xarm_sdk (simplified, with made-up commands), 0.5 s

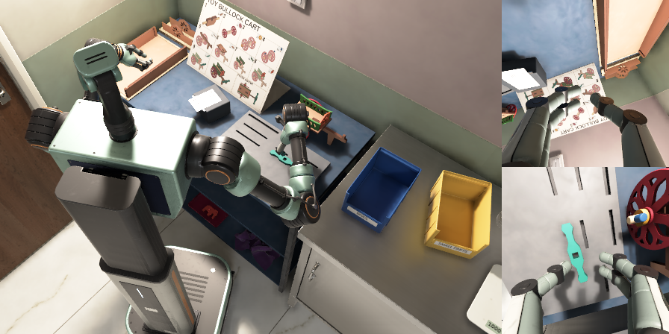R 437 -381 86, 14 2 -99, 79 -61 10, 39, tips 0 -29 145, 12 28 146, -12 28 146. L 631 219 237, 66 -31 -68, 66 69 32, 13, tips 0 16 146, 12 -14 147, -12 -15 147. Base. Camera -515 -432 1367, 55 11 -83, 21 -98 0
right.set_servo_cartesian([436.8, -380.5, 86.1, 174.3, -6.0, 52.9])
right.set_gripper_position(266)
right.move_thumb(0.0, -28.7, 145.1)
right.move_index(11.5, 27.9, 146.4)
right.move_middle(-11.5, 27.7, 146.4)
left.set_servo_cartesian([631.1, 219.2, 237.2, 155.2, 41.1, 119.5])
left.set_gripper_position(87)
left.move_thumb(0.0, 15.6, 145.6)
left.move_index(11.5, -14.3, 146.7)
left.move_middle(-11.5, -14.5, 146.5)
base.move(0.0, 0.0, 0.0)

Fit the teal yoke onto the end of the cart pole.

right.set_servo_cartesian([424.9, -368.5, 56.6, 179.4, 0.0, 65.0])
right.set_gripper_position(268)
right.move_thumb(0.0, -28.8, 144.7)
right.move_index(11.5, 27.7, 146.0)
right.move_middle(-11.5, 27.7, 146.2)
left.set_servo_cartesian([631.2, 219.5, 237.1, 155.3, 41.1, 119.4])
left.set_gripper_position(90)
left.move_thumb(0.0, 15.8, 145.7)
left.move_index(11.5, -14.3, 146.9)
left.move_middle(-11.5, -14.3, 146.3)
base.move(0.1, 0.1, 0.0)
